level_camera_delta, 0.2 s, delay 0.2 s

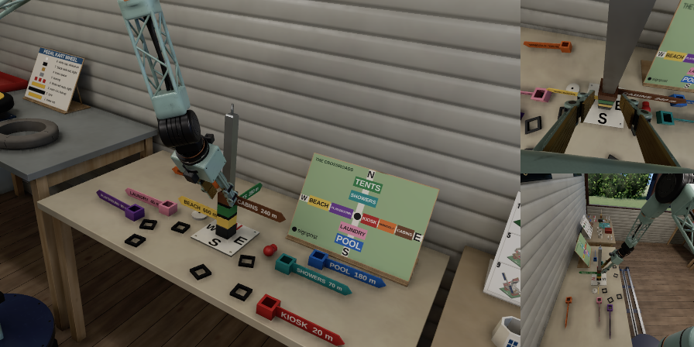R -72 661 1172, 30 82 49, 86 0 -51, 66. Camera 839, 4 44 90, 100 -8 0

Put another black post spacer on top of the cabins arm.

R491486452502474501500
